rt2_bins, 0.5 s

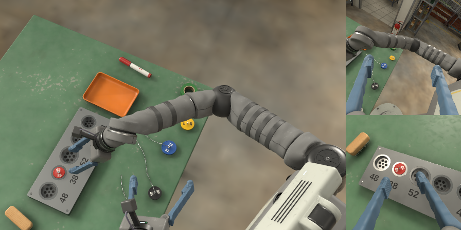R 636 135 100, 43 45 -78, 72 -69 0, 56. L 326 102 418, 36 -83 -44, -82 -50 28, 124. Camera 149 378 1475, 24 -37 -90, -76 -65 7

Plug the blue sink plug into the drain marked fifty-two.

0 76 51 127 126 131 79 141 128 128 128 128 128 128 0
